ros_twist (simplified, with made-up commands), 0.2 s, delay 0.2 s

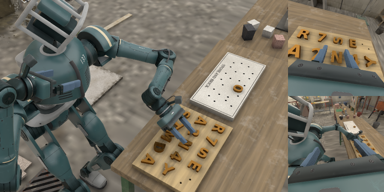R 279 -164 375, 2 93 -38, 99 3 13, 110. L 592 123 49, 83 1 -55, 2 -100 0, 54. Base. Camera 928 -624 1020, -43 58 -69, 80 60 1

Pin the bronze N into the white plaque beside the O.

right_twist: {linear: {x: 0.000, y: 0.000, z: 0.000}, angular: {x: 0.00, y: 0.00, z: 0.00}}
right_gripper: {position: 0.110}
left_twist: {linear: {x: 0.000, y: -0.001, z: -0.002}, angular: {x: 0.00, y: 0.00, z: 0.00}}
left_gripper: {position: 0.054}
cmd_vel: {linear: {x: 0.000, y: 0.000}, angular: {z: 0.00}}
